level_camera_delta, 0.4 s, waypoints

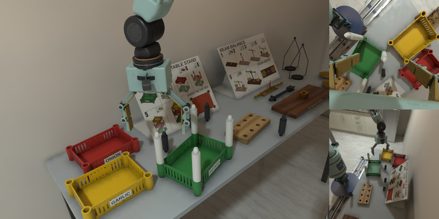R -68 483 731, 0 100 0, -98 0 22, 176. Base. Camera 683, -4 48 88, 100 9 0

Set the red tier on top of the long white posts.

R495478503500502500500 B500500500
